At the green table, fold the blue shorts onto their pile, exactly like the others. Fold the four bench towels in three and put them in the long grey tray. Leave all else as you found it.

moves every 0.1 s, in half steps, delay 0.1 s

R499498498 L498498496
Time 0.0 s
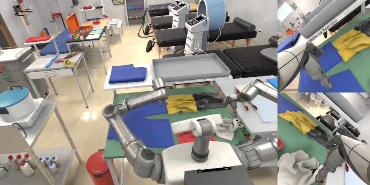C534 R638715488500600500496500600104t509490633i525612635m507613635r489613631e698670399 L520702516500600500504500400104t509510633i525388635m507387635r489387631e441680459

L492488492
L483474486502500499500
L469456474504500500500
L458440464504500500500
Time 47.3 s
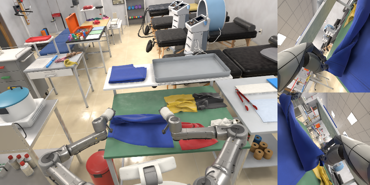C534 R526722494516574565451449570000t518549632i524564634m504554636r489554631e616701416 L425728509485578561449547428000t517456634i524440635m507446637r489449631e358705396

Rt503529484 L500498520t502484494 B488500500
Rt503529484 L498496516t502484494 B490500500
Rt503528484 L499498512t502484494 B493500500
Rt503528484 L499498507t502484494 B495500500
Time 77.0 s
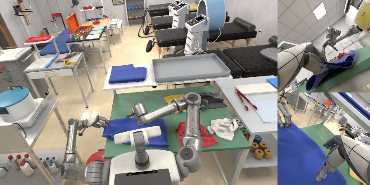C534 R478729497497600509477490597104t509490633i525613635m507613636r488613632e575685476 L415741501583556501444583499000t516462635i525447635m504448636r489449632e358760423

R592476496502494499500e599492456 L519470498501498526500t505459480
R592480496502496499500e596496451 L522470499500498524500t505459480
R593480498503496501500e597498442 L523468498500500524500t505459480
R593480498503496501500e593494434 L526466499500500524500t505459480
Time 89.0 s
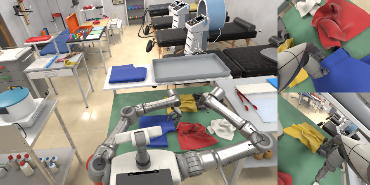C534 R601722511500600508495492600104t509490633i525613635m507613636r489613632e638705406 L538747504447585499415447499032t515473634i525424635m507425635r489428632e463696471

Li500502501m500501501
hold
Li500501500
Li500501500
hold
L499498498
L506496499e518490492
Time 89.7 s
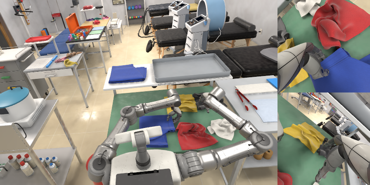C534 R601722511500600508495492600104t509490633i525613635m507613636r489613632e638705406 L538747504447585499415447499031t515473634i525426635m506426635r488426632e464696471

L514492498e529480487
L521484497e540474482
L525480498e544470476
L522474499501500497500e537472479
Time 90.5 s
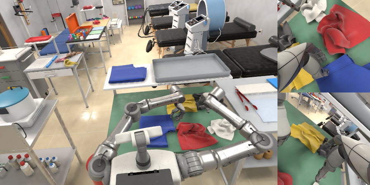C534 R601722511500600508495492600104t509490633i525613635m507613636r489613632e638705406 L545739504451587498413451496031t515473634i525426635m506426636r488426632e470683467

L500462496501492488500
L498466496500494491500
L498474496499496494500
L498486496
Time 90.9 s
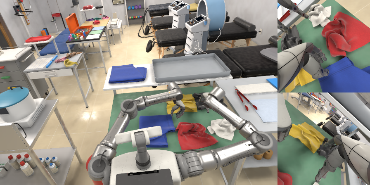C534 R601722511500600508495492600104t509490633i525613635m507613636r489613632e638705406 L546733504457590497410457493031t515473634i525426635m506426636r488426632e466679468

hold
hold
L482496495501500493500t500502500i500498500m500498500r500497500
L465494489501502488500t499505500i500494500m500494500r500494500
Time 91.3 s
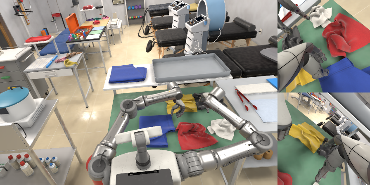C534 R601722511500600508495491600104t509490633i525613635m507613636r488613632e638705406 L545732503459591497409459492032t515473634i525426635m506425636r488425632e463679469

L443492486502502484500t499508500i500491500m500491500r500491500
L433492482500502480500t498510500i500490500m500490500r500490500
L428492482501504478500t498511500i500489500m500490500r500489500
L427496480500504476500t498511500i500489500m500490500r500489500e384516519
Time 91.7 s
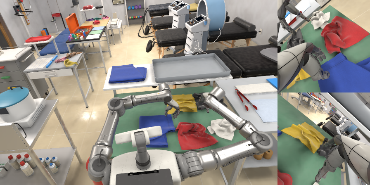C534 R601722511500600509495491600104t509490633i525613635m507613636r489613632e638705406 L533731500472596499404472494055t513485634i525413636m507413636r488413632e439679475

L426498481499502478500t498511500i500489500m500489500r500489500e386516509
L424502481498502481500t498511500i500490500m500489500r500490500e392520502
L421508480498502481500t498511500i500490500m500489500r500490499
L419512481500502480500t498510500i500490500m500490500r500490499
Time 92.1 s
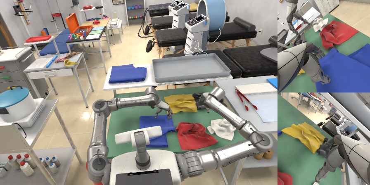C534 R601722511500600509495491600104t509490633i525613635m507613636r489613632e638705406 L518732497487599500401487496084t510499634i525399636m507399636r488399632e415683476

L425518483500502480500t498510500i500491500m500490500r500490500
L433524486498502481500t499507499i500492499m500492500r500493500
L447534489498500486500i500496499r500495500
L460538494498500490500
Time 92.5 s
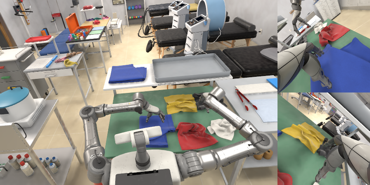C534 R601722511500600509495491600104t509490633i525613635m507613636r489613632e638705406 L505737494500600501400500496104t509509633i525389635m507388636r488388631e395692473

L476540495t500501500
L486536498
L495522498
L497506499
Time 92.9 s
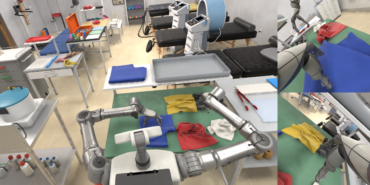C534 R601722511500600508495492600104t509490633i525613635m507613636r489613632e638705406 L501744494502600500400502497104t509510633i525390636m507388636r488387631e391698472

hold
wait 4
L499502498
L499506498
L497512497
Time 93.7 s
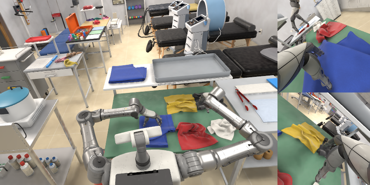C534 R601722511500600508495492600104t509490633i525613635m507613636r489613632e638705406 L501745494502600500400502497104t509510633i525390636m507388636r488387631e391698472

L497516497e500502500
L497516499e500504500
L499514498502500499500
L499514498
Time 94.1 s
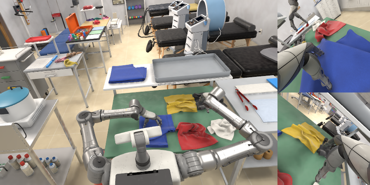C534 R601722511500600509495491600104t509490633i525613635m507613636r489613632e638705406 L501748494502600500400502497104t509511633i525390636m507388636r488387631e390699471

L499510498
Lm500499499
Lt500499500i500496498
hold
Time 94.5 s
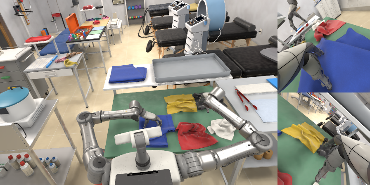C534 R601722511500600509495491600104t509490633i525613635m507613636r489613632e638705406 L501750494502600500400502497104t509511633i525391636m507388635r488387631e390700471

Li500495498
L497502497t500498501i500494498
L488502499500496500500i500493498
L478502499500490500500m499499501
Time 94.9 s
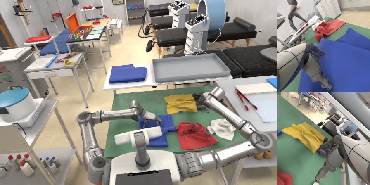C534 R601722511500600508495492600104t509490633i525613635m507613636r489613632e638705406 L501750494502600500400502496104t509511633i525389635m507387635r488387631e390700471

L466502498500482500500
L457504497500478500500m499502501
L455504498498476501500i501500500
L458504499498476501500t500502499i501501500m500503500
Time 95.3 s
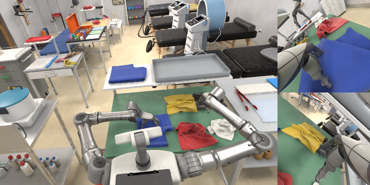C534 R601722511500600509495491600104t509490633i525613635m507613636r489613632e638705406 L495750494502600501401502484104t509508634i525384634m506385635r488387631e382700468

L462504499500476500500t500503499m500503500
L467504499500476500500i500502501m500503501
L469504499500476500500t500503499m499503501
L471504500500476500500i500502501
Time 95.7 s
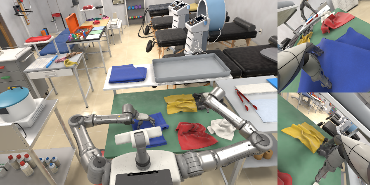C534 R601722511500600509495491600104t509490633i525613635m507613636r489613632e638705406 L488750494502600501406502467104t509509633i525386634m507387635r488387631e376700464

L471504500500476500500i500502501m499503500
L471502500500476500500t500502499
L474502501500474500500
L476504500498474501500t500500499i499501500
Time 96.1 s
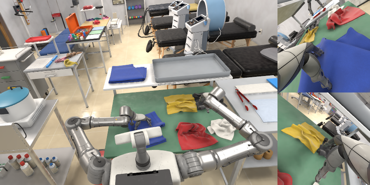C534 R601722511500600508495492600104t509490633i525613635m507613636r489613632e638705406 L482750494502600501413502452104t509510632i525388635m507388635r488387631e372702462

L476504500498476501500t500499500
L477502502500476500500t500498500
L478502501500476500500t500497501m499501500
L478502501500476500500t500496501
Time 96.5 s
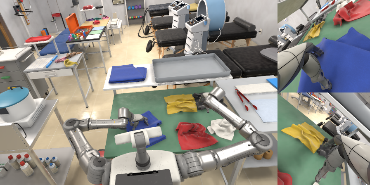C534 R601722511500600508495491600104t509490633i525613635m507613636r489613632e638705406 L478750495502600501422502437104t509509632i524388635m507388635r488387631e370703460

L478502501500474500500
L480504500500474500500t500498501i500499500m499500501
L480504500500476500500
L481504502501476502500
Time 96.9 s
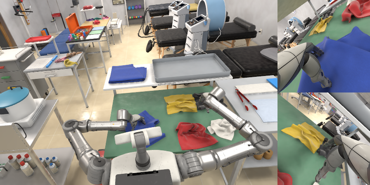C534 R601722511500600509495491600104t509490633i525613635m507613636r489613632e638705406 L475750495502600501434502425102t509506633i524387635m506387635r488387631e369705459

L481504502500474500500
L480504500500474500500
L480504500500476500500
L481504502500476500500i501500500e503502503
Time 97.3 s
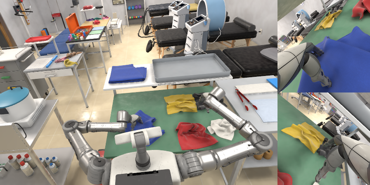C534 R601722511500600508495492600104t509490633i525613635m507613636r489613632e638705406 L471750496501600502448502414102t510505634i524387635m506387636r488387631e368705459

L481504502500474500500e503498503
L481504502500474500500m499501500
L483504501501476502500
L485504500501476502500
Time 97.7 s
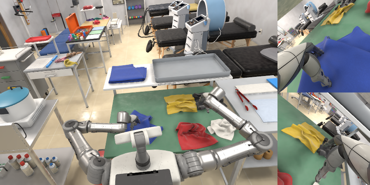C534 R601722511500600508495492600104t509490633i525613635m507613636r489613632e638705406 L468750497501600502464502407102t509505634i525388635m507387636r488387631e369705460

L485504500500476500500
L483504501500476500500
L484504503500474500500
L486504502500474500500
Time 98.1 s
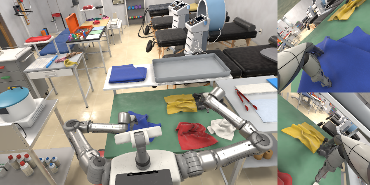C534 R601722511500600509495491600104t509490633i525613635m507613636r489613632e638705406 L465750497501600502480502402102t509505634i525388635m507388635r488387631e371705461

L487504501500476500500i500501500m499500500
L487504501501476502500
L490502502501480502500
L492502501500484500500i499501500
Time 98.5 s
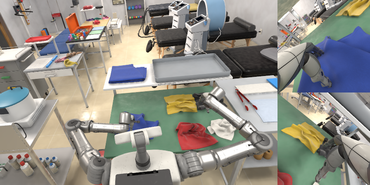C534 R601722511500600509495491600104t509490633i525613635m507613636r489613632e638705406 L463750498500600502497502400102t509506633i525388635m507388635r488387631e373705462

hold
Li499502501
Li500503501
Li500504501
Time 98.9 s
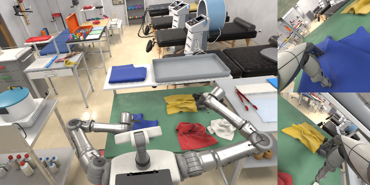C534 R601722511500600509495491600104t509490633i525613635m507613636r489613632e638705406 L463750498500600502502502400102t509507633i524389635m507388635r488387631e373705463

Li500504501m499499500
hold
Lt500499500i500503501
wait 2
Li500503500
hold
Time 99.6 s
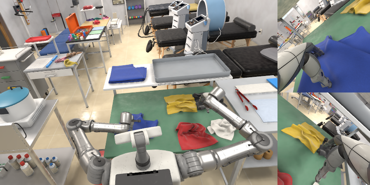C534 R601722511500600508495492600104t509490633i525613635m507613636r489613632e638705406 L463750498500600502502502400100t509507633i524393636m506388635r488387631e373705463

Li500502500m499498499
hold
Li500502501
Li500503501m499499500
Li500504501
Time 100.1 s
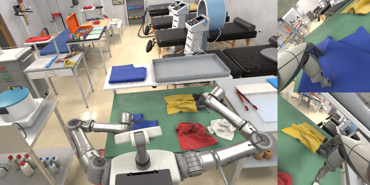C534 R601722511500600508495492600104t509490633i525613635m507613636r489613632e638705406 L463750498500600502502502400100t509507633i525395637m506387635r488387631e373705463

Li500504501
Li500504501m499499501
Lm500499501
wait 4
Li500502500m501500500
hold
Li499502500
L498504496500498500500
L497504497500494500500
L497504497500490500500i500502501
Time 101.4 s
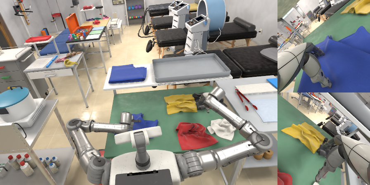C534 R601722511500600508495491600104t509490633i525613635m507613636r489613632e638705406 L462750498500600502503502400099t509507633i524396636m507387636r488387631e374706463

L497502499500488500500i500503501
L497504499500486500500
L497504497500484500500m499501499
L495504498500482500500i499501500
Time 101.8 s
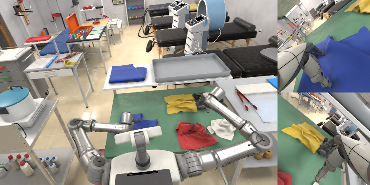C534 R601722511500600508495492600104t509490633i525613635m507613636r489613632e638705406 L462750498500600502511502401098t509507633i525397637m507387635r488387631e376706464

L495504498498484501500i499500500
L497502497498486501500m499500500e513488510
L497504497500488500500i499499500
L497502499500492500500m499500501e507490506
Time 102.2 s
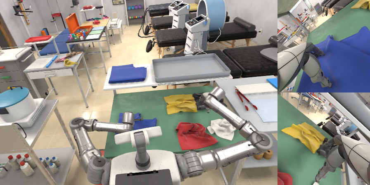C534 R601722511500600509495491600104t509490633i525613635m507613636r489613632e638705406 L462750498500600502521502402098t509507633i524397637m506387634r488387631e378704466

Li499499499e504492505
Re500508504 Li499498499
hold
hold
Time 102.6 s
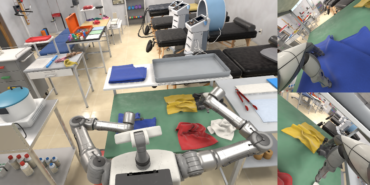C534 R601722511500600509495491600104t509490633i525613635m507613636r489613632e638706406 L462750498500600502523502403099t509507633i524396636m506387635r488387631e378703466

Lm500501500
hold
Li500501500
B498500500
B497500500
Li500502501m500500501 B496500500
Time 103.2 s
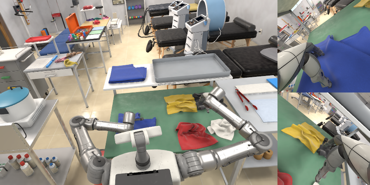C534 R601722511500600508495492600104t509490633i525613635m507613636r489613632e638706406 L462750498500600502523502403099t509506633i524396636m506387635r488387631e378703465

Li500503501 B495500500
B493500500
Lm500502500 B492500500
Li501503501 B491500500
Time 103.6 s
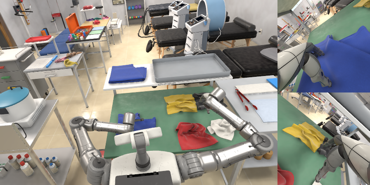C534 R601722508500600508495492600104t509490633i525613635m507613636r489613632e638705403 L462750495500600502524502403098t510505634i524396637m506386636r488387631e379703463

B491500500
B491500500
B490500500
Li500502500 B489500500
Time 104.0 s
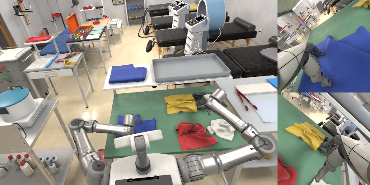C534 R601722505500600509495491600104t509490633i525613635m507613636r489613632e638706399 L462750492499600502524502403097t510505634i525396637m507387635r488387631e379703459

Li500501500 B489500501
B489500501
Li499500500 B489500500
Lm500502500 B490500500
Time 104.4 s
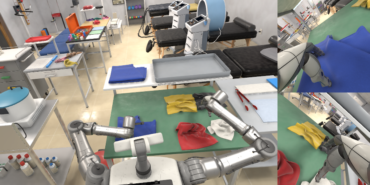C534 R601722500500600508495491600104t509490633i525613635m507613636r489613632e638706394 L462750487500600502524502403097t510505634i525396637m507387635r488387631e379703454

B490500500
Li500501500 B490500500
B491500500
B492500500
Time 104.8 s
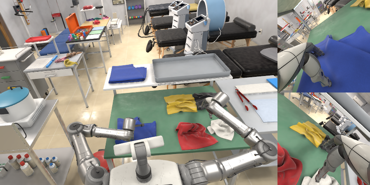C534 R601722496500600509495491600104t509490633i525613635m507613636r489613632e639706390 L462750483499600502524502403097t510505634i524395637m506388635r488387631e379703450

B492500500
B493500500
Lm500501500 B495500500
B496500500
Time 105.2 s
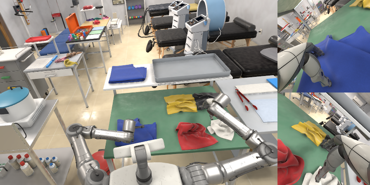C534 R602722492500600509495491599104t509490633i525613635m507613636r489613632e639706388 L462750479499600502524502403097t510505634i524395636m506388635r488387631e379703447

Li501502501 B497500500
hold
Li500503500m500501500 B497500500
Li500502500 B489500500
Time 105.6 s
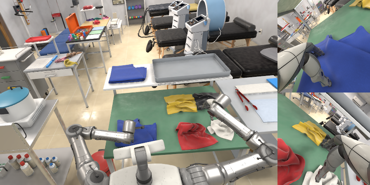C534 R602722492500600509495491600104t509490633i525613635m507613636r489613632e639706386 L462750478500600502524502403097t510505634i525395637m507388635r488387631e379703446

B474500500
L498502490 B460500501
B452500501
Li500503501m500501501 B453500501
